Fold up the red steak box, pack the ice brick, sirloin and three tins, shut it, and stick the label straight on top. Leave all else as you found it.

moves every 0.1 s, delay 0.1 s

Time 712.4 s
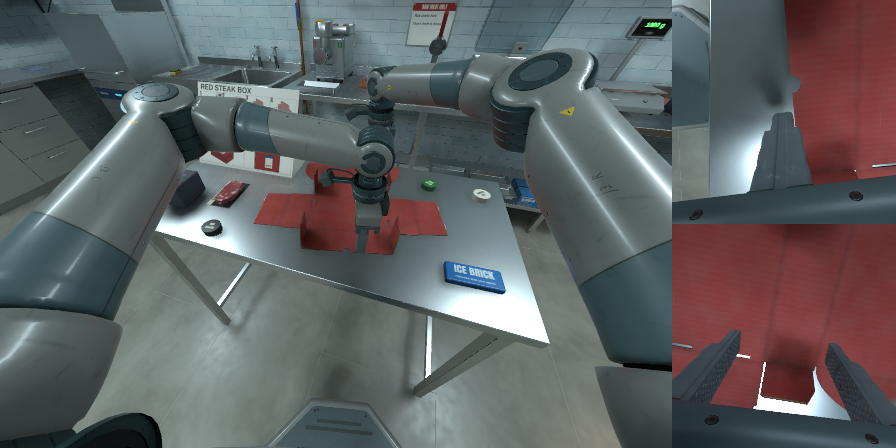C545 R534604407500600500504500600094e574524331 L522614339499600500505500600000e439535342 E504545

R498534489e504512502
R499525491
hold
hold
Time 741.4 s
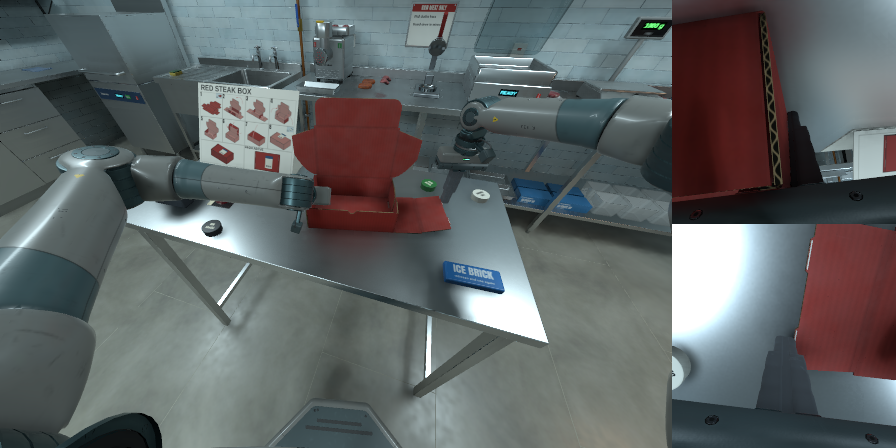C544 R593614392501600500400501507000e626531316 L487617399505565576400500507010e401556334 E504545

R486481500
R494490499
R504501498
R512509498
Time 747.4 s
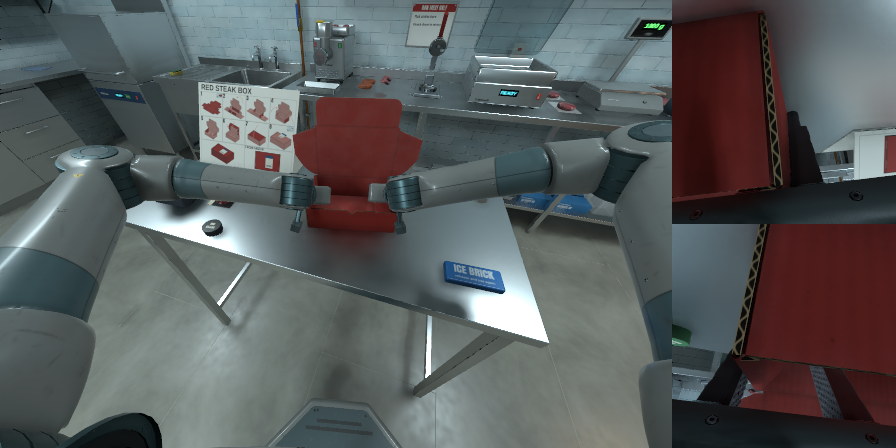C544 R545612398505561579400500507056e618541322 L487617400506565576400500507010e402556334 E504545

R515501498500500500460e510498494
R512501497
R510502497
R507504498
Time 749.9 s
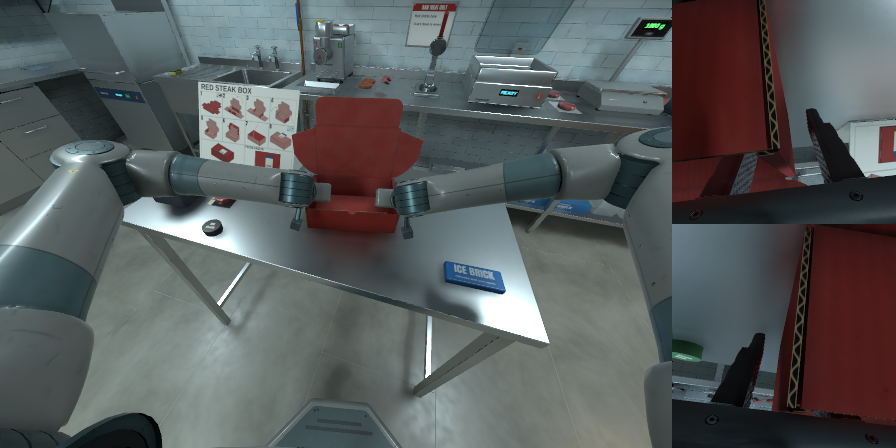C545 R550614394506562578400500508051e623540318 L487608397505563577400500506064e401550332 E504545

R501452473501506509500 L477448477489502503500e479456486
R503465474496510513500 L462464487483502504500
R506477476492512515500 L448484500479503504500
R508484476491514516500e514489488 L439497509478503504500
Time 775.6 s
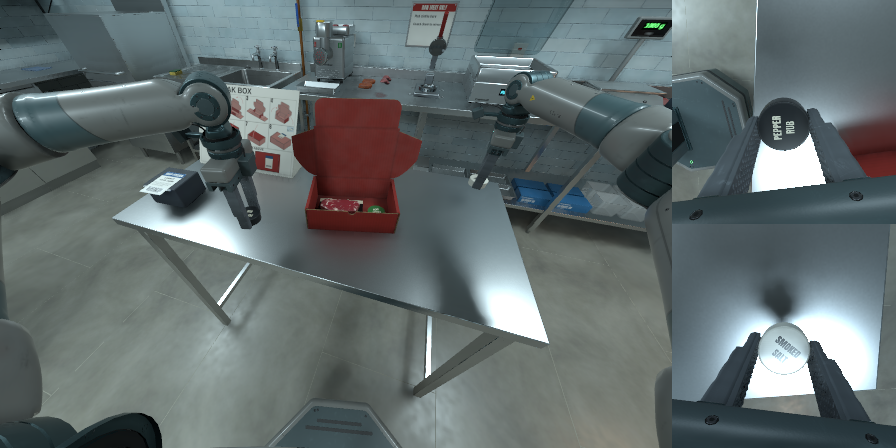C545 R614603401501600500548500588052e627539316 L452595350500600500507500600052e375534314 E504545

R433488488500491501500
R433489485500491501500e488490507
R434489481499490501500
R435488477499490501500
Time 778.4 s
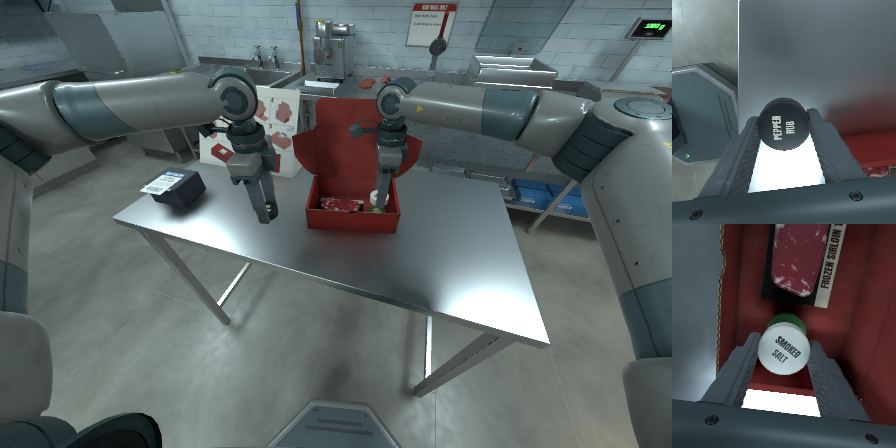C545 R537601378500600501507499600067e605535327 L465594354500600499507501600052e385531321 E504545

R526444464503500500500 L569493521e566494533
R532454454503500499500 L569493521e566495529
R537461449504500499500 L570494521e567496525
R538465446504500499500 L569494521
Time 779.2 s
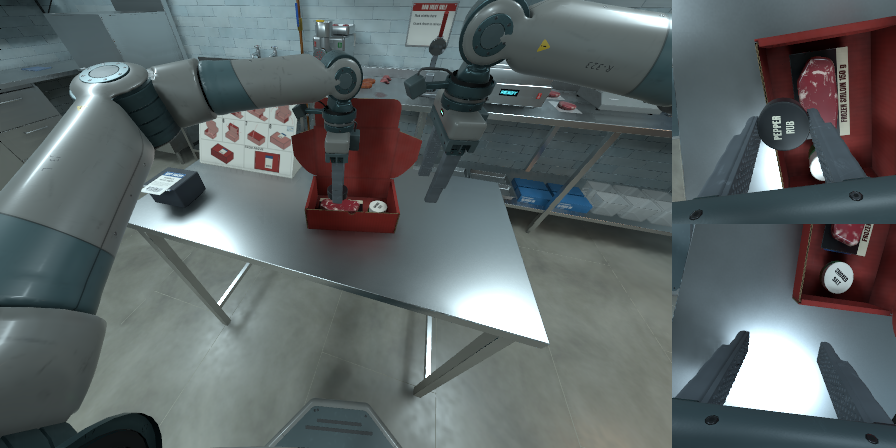C545 R557572351500599510507490599076e630518307 L509591370500600499507501600052e427527339 E504545

R539467444503500499500e538490454 L566499521
R539467445e536492453 L559513519
R537469448502500499500 L548530516
R525477462 L531541511
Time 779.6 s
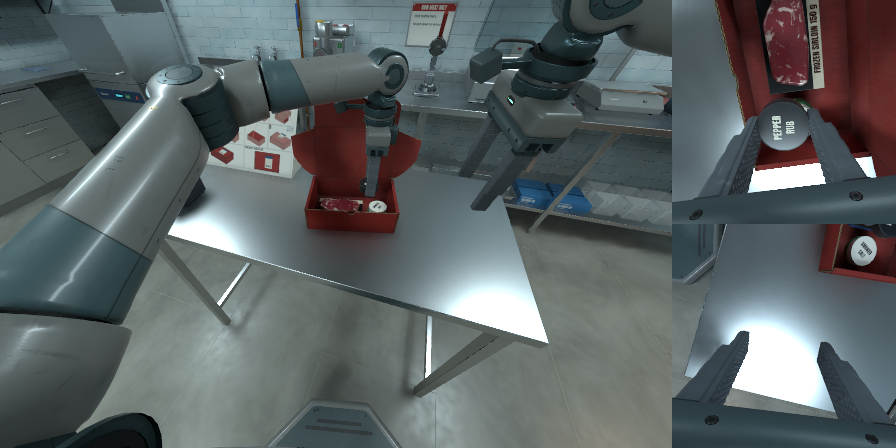C544 R570561333501599514507485599076e644514292 L530592377500600499507501600052e451528341 E504545

R513487478 L515544506
L504539503e507523503
L499531501e502517502
R499499498500501500500 L498518500
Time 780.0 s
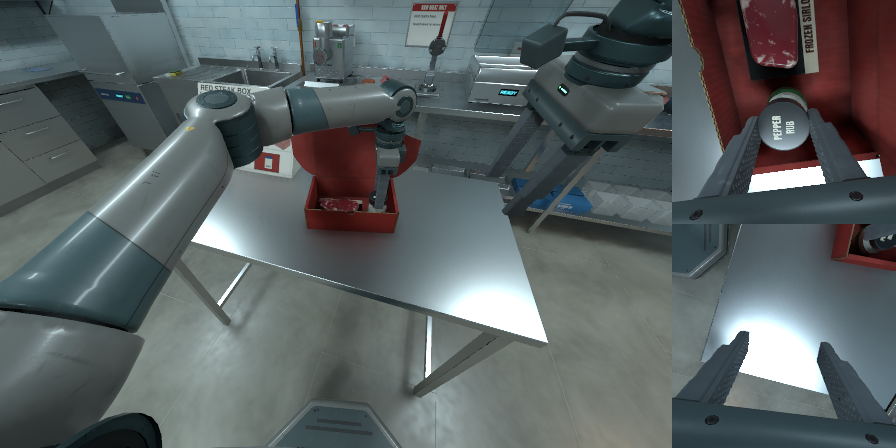C544 R575557326501599515507485599076e649513284 L536606379500600500507500600052e459537342 E504545

L499508498
L499502498
R499499499500500500500
hold
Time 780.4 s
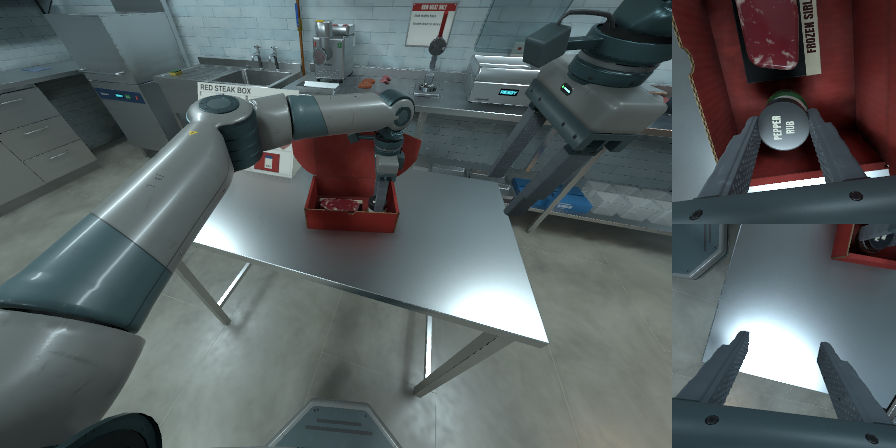C544 R576557326501599516507484599076e650513283 L536609379500600500507500600052e459538342 E504545

hold
hold
hold
R498499499 L498498498
hold
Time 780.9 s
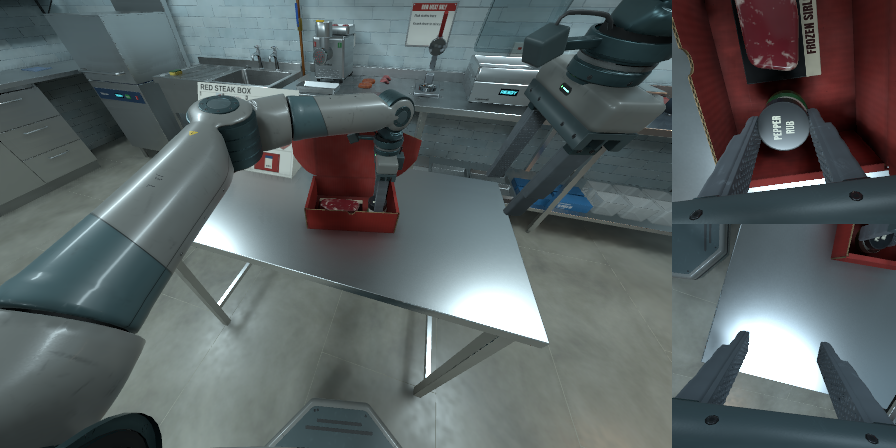C544 R576557326501599515507485599076e650513283 L536609379500600500507500600052e459539342 E504545

hold
hold
hold
hold
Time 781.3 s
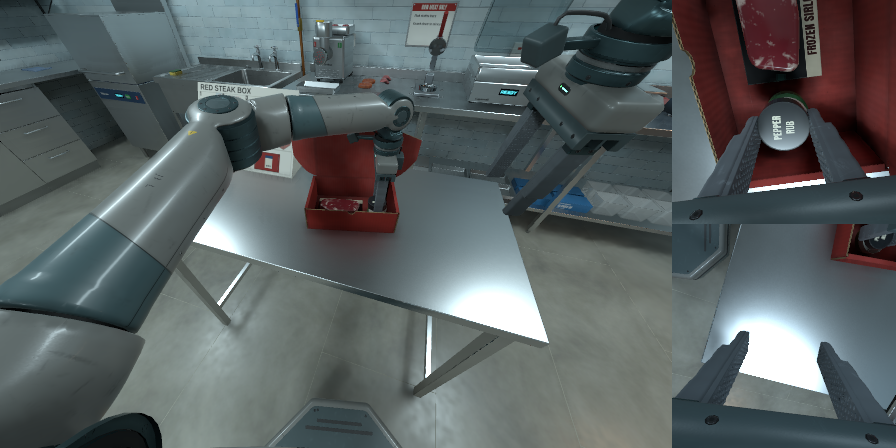C544 R576557326501599515507485599076e650513284 L536609379500600500507500600052e459538342 E504545

R494499519500500500468 L498476499500500500520
R490499539 L496453498
R486499556e476499533 L487437495502500500500e489465495
R484500561501500500500 L475437490503500500500e475462495
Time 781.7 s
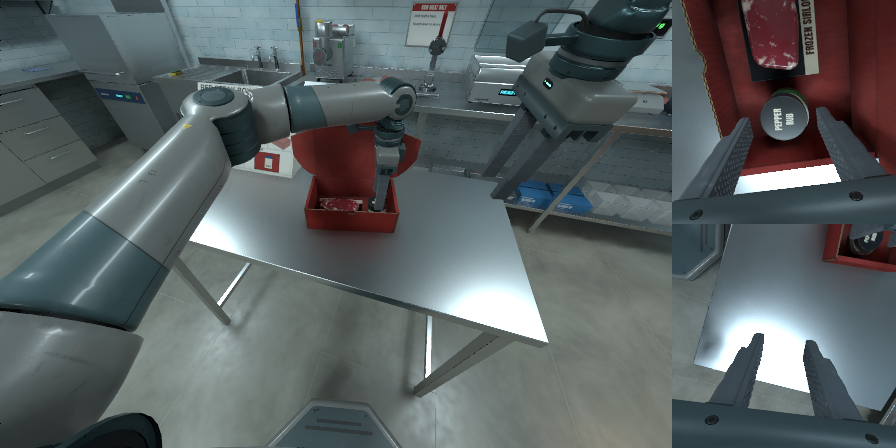C544 R574557334501599515507485599044e647513287 L535601379500600500507500600072e458536342 E504545

R484499563 L461446483504500500500e458465495
R484499563502500499500 L449454479504500499500e444470494
R484499563 L441461480503500499500
R484499564 L436465484503500500500
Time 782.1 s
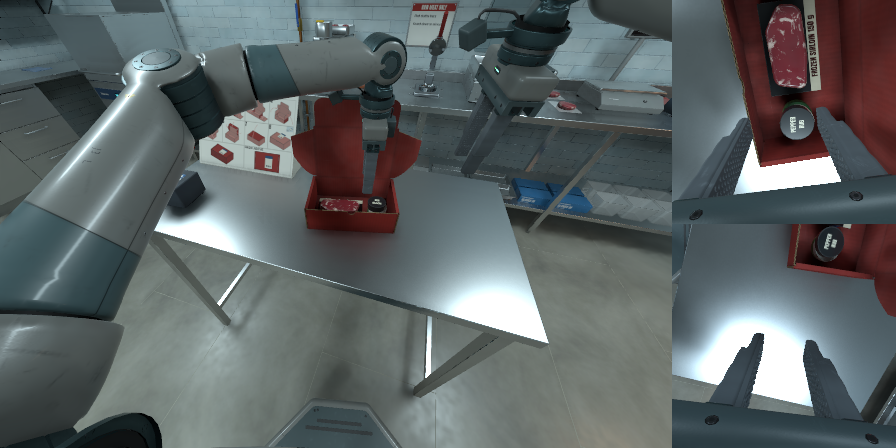C544 R568557357501599515507485599044e635513300 L521582373501600506507494600072e441522339 E504545

R485500564502500500500 L435467492503500500500
R485500565 L434467499503500500500
R485500564 L435466506503500500500e446488484
R484500564 L436466512503500500500e452489483
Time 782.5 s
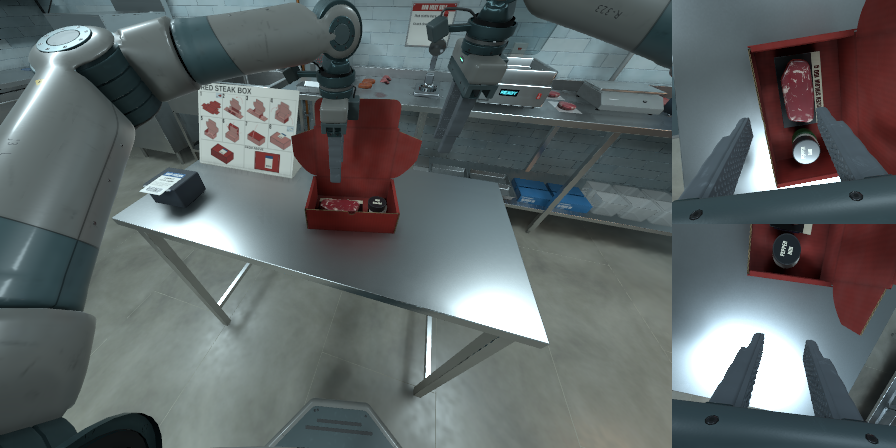C545 R564557375501599515507485599044e627513308 L503573372501600509507491599072e426518336 E504545

R481503561503500499500 L441467523503500500500e463490485
R479506556 L447470535504500500500
R483506539 L458475548504500500500
L471480558504500500500
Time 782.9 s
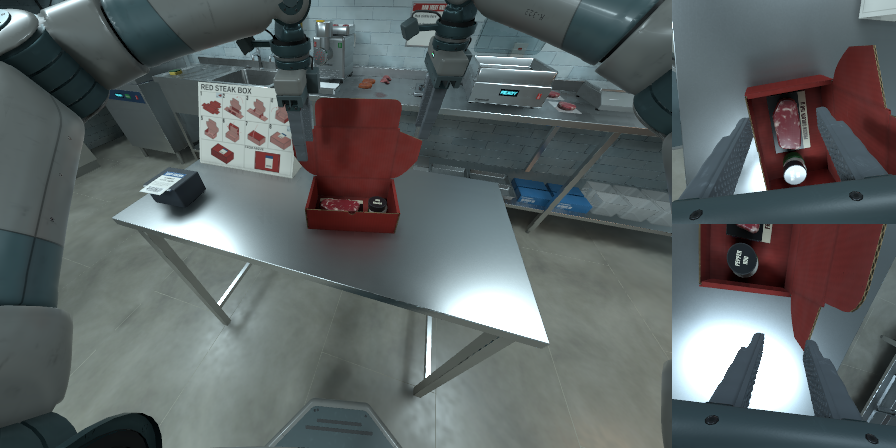C545 R558559394501599516507484598044e612514318 L485563380502599513507487599072e412514330 E504545

R497501508 L488488562504500501500
L501495559504500501500e538502513
L506499542
L504500523
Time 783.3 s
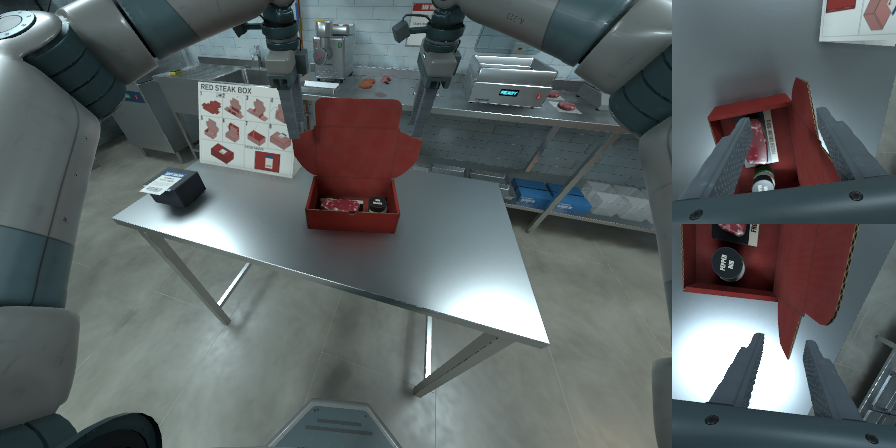C545 R556560398502598517507483598044e606515321 L480559401502599516508484598072e419515333 E504545

hold
hold
hold
hold
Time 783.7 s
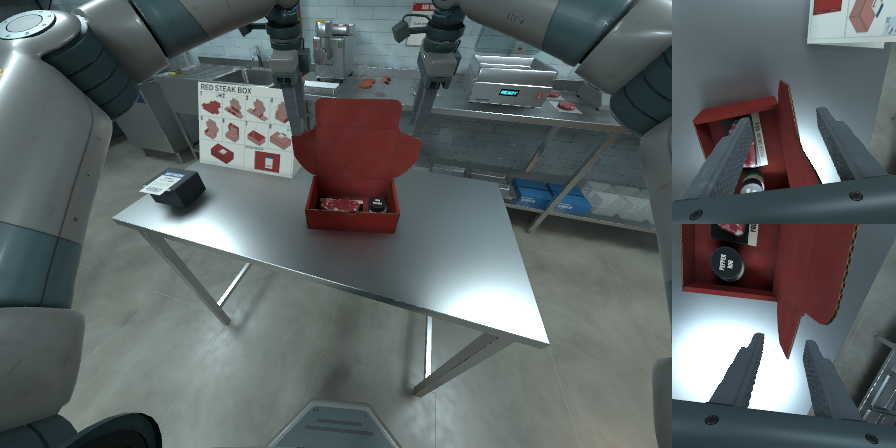C545 R556560398502598517507482598044e607515321 L480559403502599517508483598072e421514333 E504545

hold
hold
R501500499 L502500499
hold
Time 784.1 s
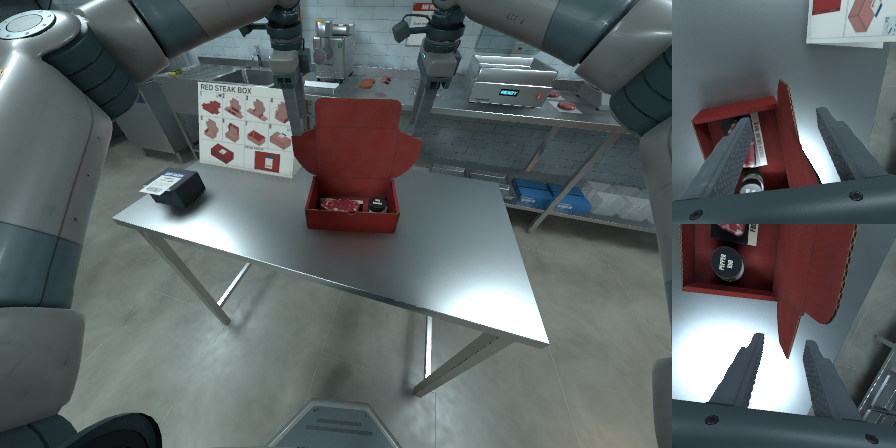C545 R556560398502598517507483598044e607515321 L480559403501598517508483598072e421514333 E504545

L502499499
R501499498
hold
hold
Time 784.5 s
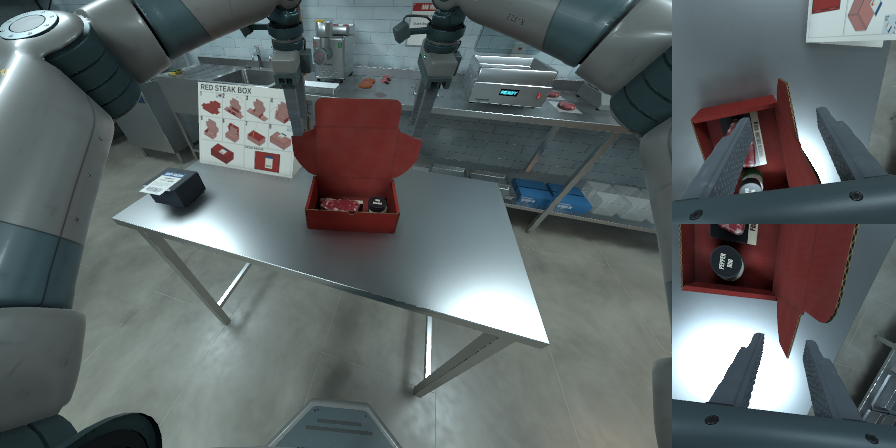C545 R557560398502598517507483598044e607515320 L481559403501598517508483598072e421515333 E504545

hold
R501499504497500500500 L500513502498500500472
R501501508495499501500 L501527504495499500500
R501514509495499501500 L501539501494499500500
R500528505 L500540496
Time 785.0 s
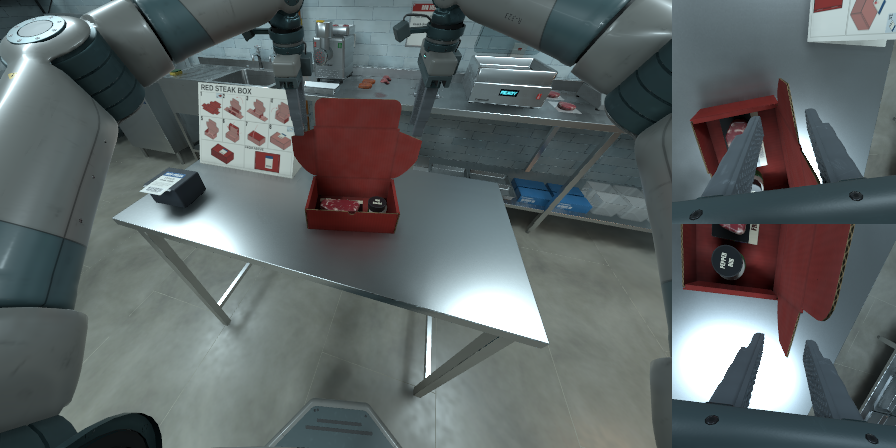C544 R557560399501599515507485599044e605515322 L481563404501599516507484599044e422517335 E504545

R500537496498500500500 L499528493
R499537489 L499514493499500500500
R499526489499500500500
hold
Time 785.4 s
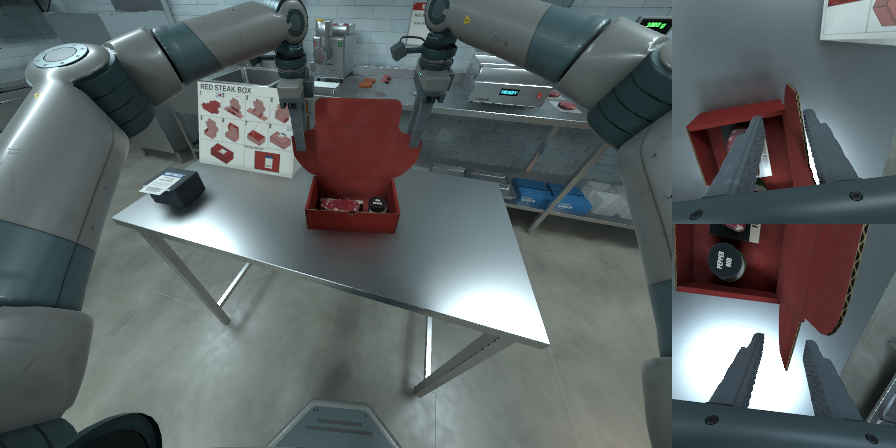C545 R557571399501599512507488599044e607522323 L481573403501599512507488599044e421522336 E504545

hold
hold
hold
hold
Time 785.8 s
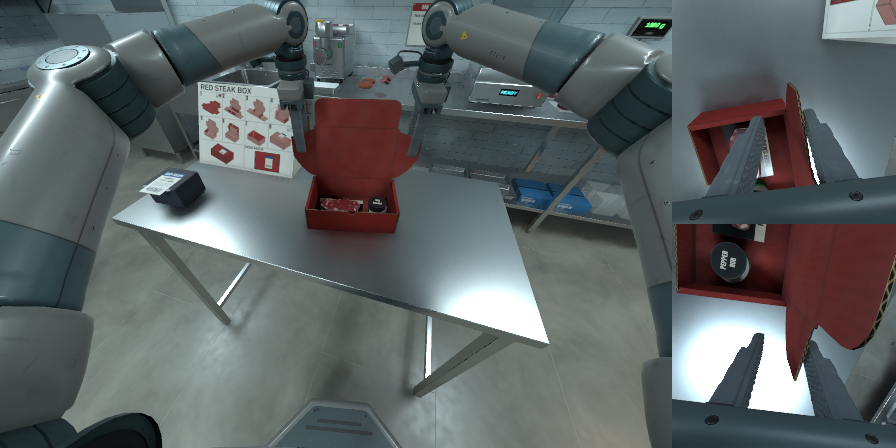C545 R557574398501599511507489599044e607522323 L481574403501599511507489599044e421523336 E504545

hold
hold
hold
R499499498 L499499498
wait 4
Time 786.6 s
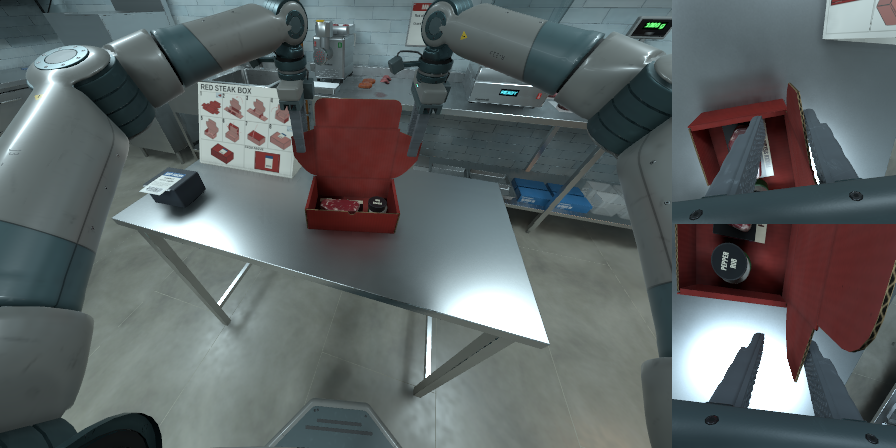C545 R557574398501599511507489599044e607522323 L481573403501599511507489599044e421523336 E504545

R500498499500500500460 L500499499500500500460
R500498499500500500460 L500499499500500500460
R500499499500500500460 L500499499500500500460
R500499498500500500489 L500499498500500500489
hold
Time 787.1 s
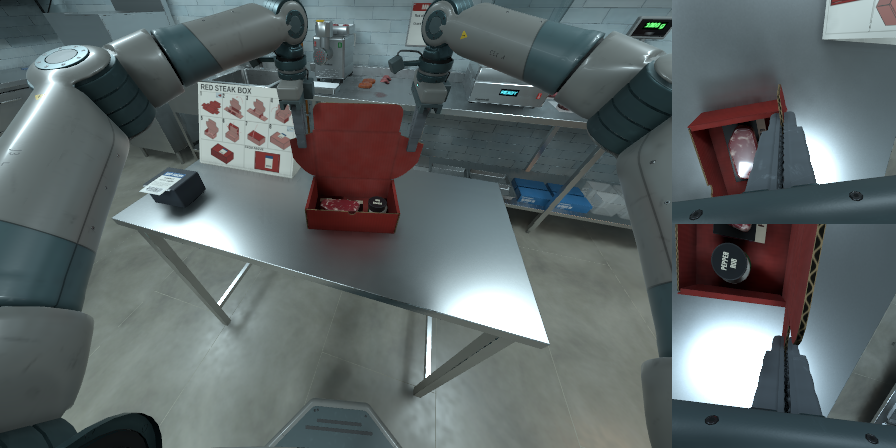C545 R557574398501599511506489599002e607522323 L481573403501599511507489599002e421523336 E504545

hold
R500499497501504500500 L500499497500496500500
R499500495501511501500 L500500494501489499500e500498500
R499500493501517502500 L500500492501483498500e498497499
R498500492501522503500e502497498 L500500491501478498500
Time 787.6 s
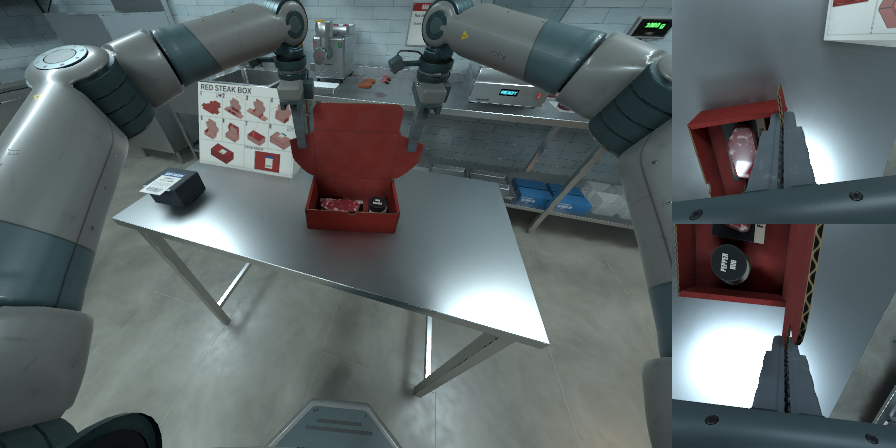C545 R557574397501599511511489599002e608522323 L481573402501599511502489599002e420522335 E504545

R498500491501524503500 L501500491500477498500
R497500492500525503500 L502500491499476497500
R497500492500525503500 L502500491499475497500
R496500492500525503500 L503500491499475497500
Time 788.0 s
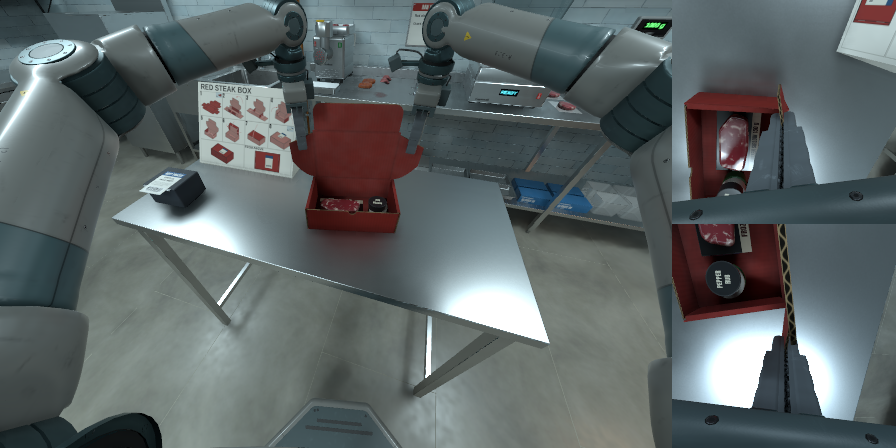C545 R556574395501599512535488593002e610521322 L481574400501599512478488597002e418521335 E504545

R496500492500525503500 L503500491499475497500
R496500492500525503500 L504500492499475497500
R495500493500525503500 L504500492499475497500
R495500493500525503500 L505500492499475497500e504496500
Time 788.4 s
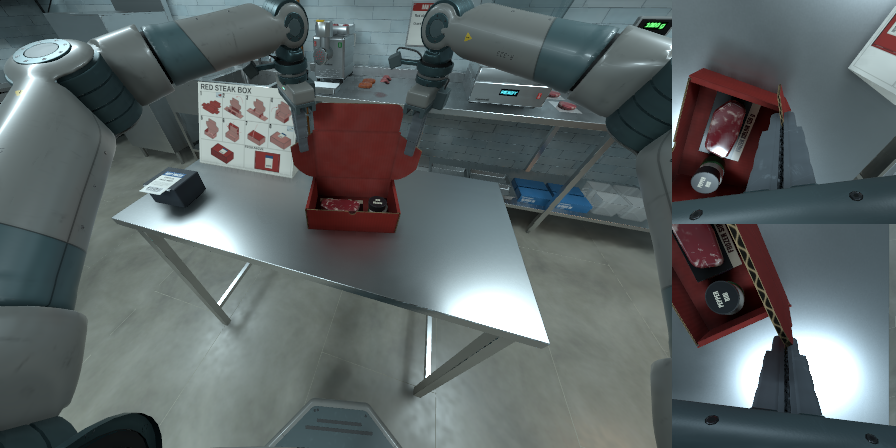C545 R555574393501599512562490578002e611520321 L482574397501599512448490585002e417521334 E504545

R494500494500525503500 L505500492499475497500e504496500
R494500494500525503500 L506500492499476497500
R494500495500525503500 L506500493499476497500
R494500495500525503500 L507500494500476497500
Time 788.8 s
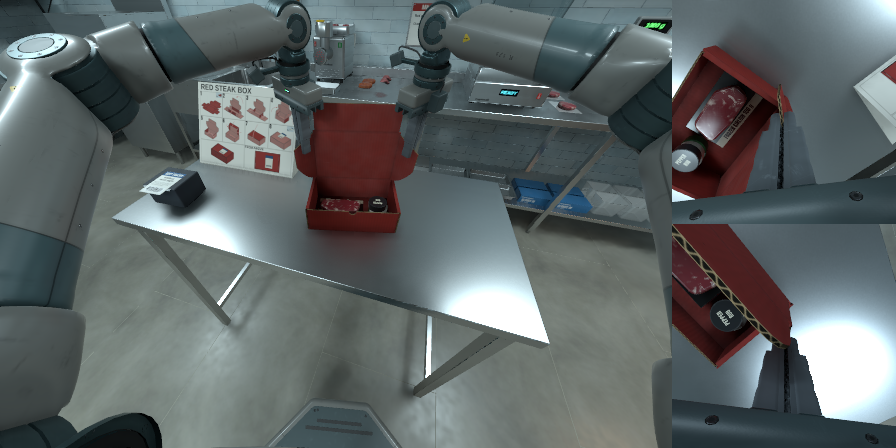C545 R553574391501599512580492560002e610520321 L483574396501599512429492570002e417519334 E504545

R493499495500525503500 L507500494499475497500
R493499496500525503500 L507500494499475497500
R493499496500525503500 L507500494499475497500
R493499496500525503500 L508500495499476497500
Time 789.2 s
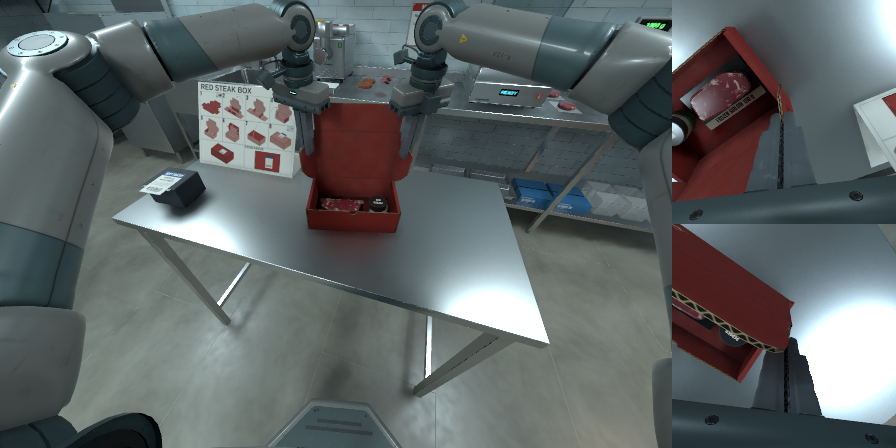C545 R551575390501599512593495536002e610519321 L485574394501599512412495547002e418519334 E504545

R493499497500525503500 L508500495499476497500e508497501
R492499498500524503500 L508500496499476497500
R493501496503522503500 L507501494502478497500
R494503491509517502500 L505504490508483496500
